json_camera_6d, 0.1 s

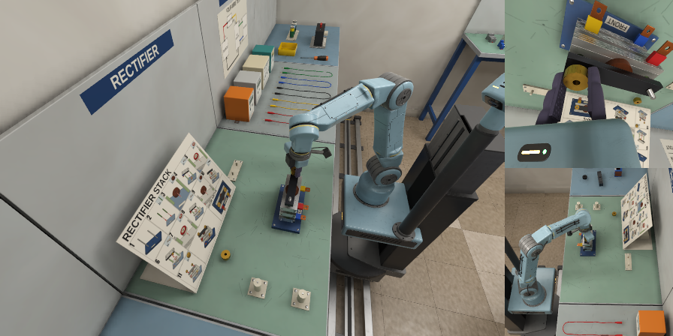R 156 18 877, 3 69 72, 33 68 -66, 29. Base. Camera 1684, -3 -69 -73
{"arm": {"position": [0.156, 0.018, 0.877], "rotation": [0.944, -0.256, 0.208, 0.329, 0.678, -0.657], "gripper": 0.029}, "base": [0.000, 0.000, 0.000]}

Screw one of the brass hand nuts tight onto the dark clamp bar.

{"arm": {"position": [0.150, 0.018, 0.877], "rotation": [0.993, 0.059, -0.098, -0.110, 0.724, -0.681], "gripper": 0.000}, "base": [0.000, 0.000, 0.000]}
